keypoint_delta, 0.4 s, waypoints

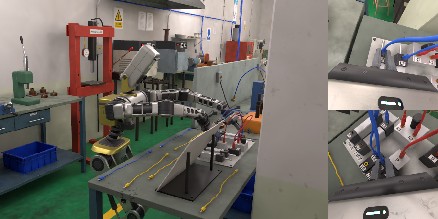R 343 591 1931, 61 70 37, 52 0 -85, 13. L 530 590 2053, 63 70 -35, -48 0 -88, 13. Base. Camera 672, 1 22 98, 100 -4 0

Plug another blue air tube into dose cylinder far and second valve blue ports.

R502513500505501489491501511 L501513500504502511492502489 B500500500
